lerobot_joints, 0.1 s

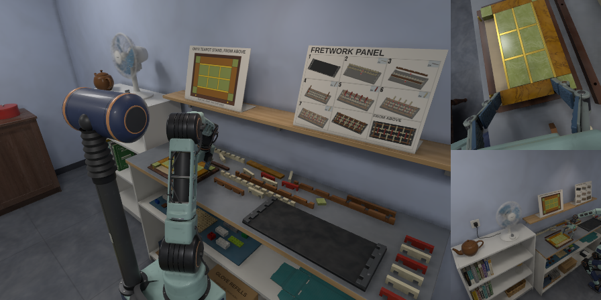R joints -35 20 2 97 23 51 112, 417 397 20, -1 39 -92, 100 2 0, 118. Torso joints 118. Base. Camera -285 -521 694, 63 64 -43, 70 -72 -4
{"j1.pos": -35.2, "j2.pos": 20.4, "j3.pos": 1.6, "j4.pos": 97.0, "j5.pos": 23.4, "j6.pos": 51.1, "j7.pos": 112.3, "grip.pos": 86, "t1.pos": 118.1, "forward.pos": 0.0, "left.pos": 0.0, "turn_left.pos": 0.0}

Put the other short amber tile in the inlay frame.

{"j1.pos": -35.1, "j2.pos": 20.3, "j3.pos": 1.6, "j4.pos": 97.4, "j5.pos": 23.6, "j6.pos": 50.7, "j7.pos": 112.1, "grip.pos": 77, "t1.pos": 118.2, "forward.pos": 0.0, "left.pos": 0.0, "turn_left.pos": 0.0}
